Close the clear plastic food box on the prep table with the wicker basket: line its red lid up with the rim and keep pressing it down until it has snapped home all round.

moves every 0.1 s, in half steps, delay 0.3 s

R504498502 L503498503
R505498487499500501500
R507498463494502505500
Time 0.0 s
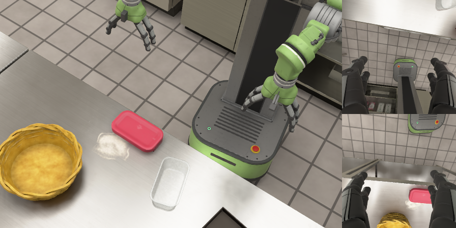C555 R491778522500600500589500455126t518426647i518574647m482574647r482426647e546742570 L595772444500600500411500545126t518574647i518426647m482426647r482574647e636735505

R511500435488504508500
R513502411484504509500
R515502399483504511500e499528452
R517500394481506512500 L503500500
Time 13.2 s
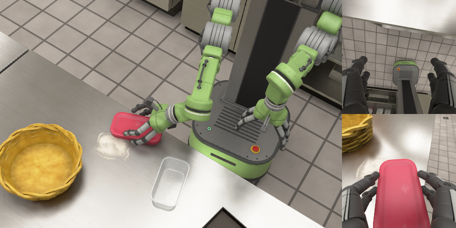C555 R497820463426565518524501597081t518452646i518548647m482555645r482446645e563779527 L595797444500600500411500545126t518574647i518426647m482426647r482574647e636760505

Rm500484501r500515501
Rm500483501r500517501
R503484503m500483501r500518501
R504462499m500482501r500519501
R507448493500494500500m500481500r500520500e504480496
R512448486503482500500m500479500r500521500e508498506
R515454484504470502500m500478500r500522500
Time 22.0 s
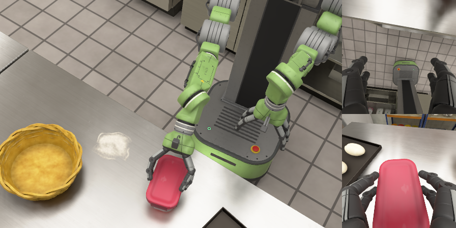C555 R523810407474564428406501534085t518449647i518550647m482553646r482446646e561776526 L595797444500600500411500545126t518574647i518426647m482426647r482574647e636760505

Rt500489500m500487507r500513507
R501500504m500491505r500509505
R501486504t500496500m500495503r500505503
R501468504t500498500m500498501r500501501
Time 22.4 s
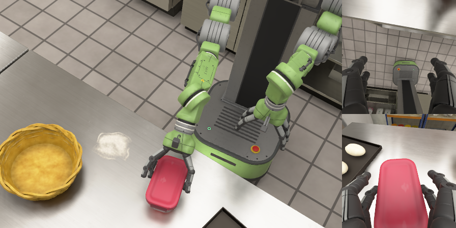C555 R523809407474564428406501534126t518429647i518572647m482555652r482446652e561775526 L595796444500600500411500545126t518574647i518426647m482426647r482574647e636760505

R503440509m500502500r500498500
R504422516m500505498r500495498
R508416526m500508497r500492497
R510424532m500513495r500487495
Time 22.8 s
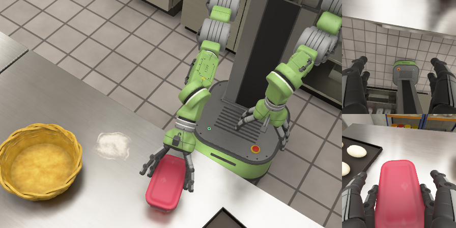C555 R523803407474565428406501534126t518426647i518574647m482556654r482443654e561774527 L595797443500600500411500545126t518574647i518426647m482426647r482574647e636760505

R510432534m500513495r500487495
R511446536m500510496r500490496
R510458532
R508472526
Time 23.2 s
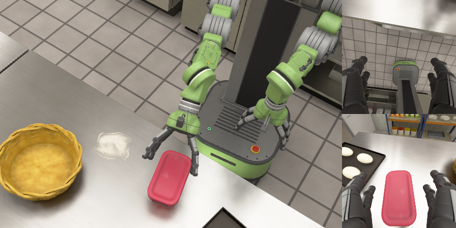C555 R525787413474564428406501534126t518426647i518574647m482568649r482432649e562771529 L595797444500600500411500545126t518574647i518426647m482426647r482574647e636760505

R504484516r500499499
hold
hold
hold
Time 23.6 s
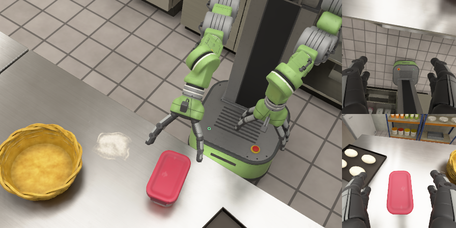C555 R527781418474564428406501534126t518426647i518574647m482573647r482427647e562771531 L595797444500600500411500545126t518574647i518426647m482426647r482574647e636760505

hold
hold
R503500503
hold
hold
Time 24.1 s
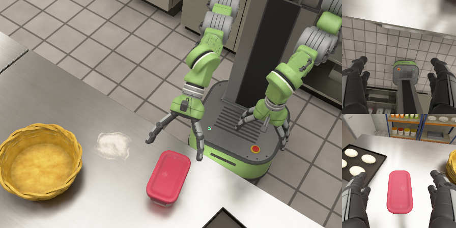C555 R527781418474565428406501534126t518426647i518574647m482573647r482426647e562771531 L595797444500600500411500545126t518574647i518426647m482426647r482574647e636760505

hold
R500498503
hold
hold
hold
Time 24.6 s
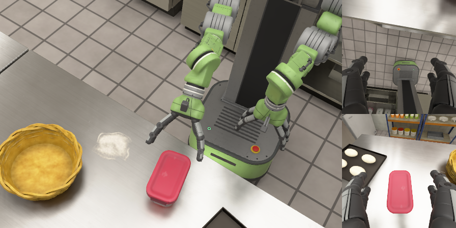C555 R527781418474565428406501534126t518426647i518574647m482573647r482426647e562771531 L595797444500600500411500545126t518574647i518426647m482426647r482574647e636760505

hold
hold
hold
hold
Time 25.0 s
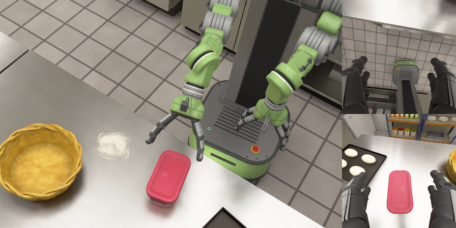C555 R527781418474565428406501534126t518426647i518574647m482573647r482426647e562771531 L595797444500600500411500545126t518574647i518426647m482426647r482574647e636760505

done
